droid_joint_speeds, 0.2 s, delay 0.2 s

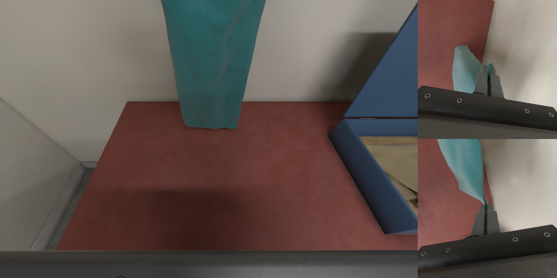R joints 150 6 -125 66 -71 47 59, 597 -128 544, 43 10 -90, 90 -1 43, 2. L joints 152 -7 -138 63 -72 51 59, 598 121 525, 42 17 -89, 91 -1 42, 3. Torso joints 697. Base. Head 0 52. Camera 125 0 578, 62 0 -79, 0 -100 0

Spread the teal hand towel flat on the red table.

[0.00, 0.00, 0.00, 0.00, 0.00, 0.00, 0.00, 0.98, 0.00, 0.00, 0.00, 0.00, 0.00, 0.00, 0.00, 1.00, 0.000, 0.000, 0.000, 0.00, 0.00, 0.00]
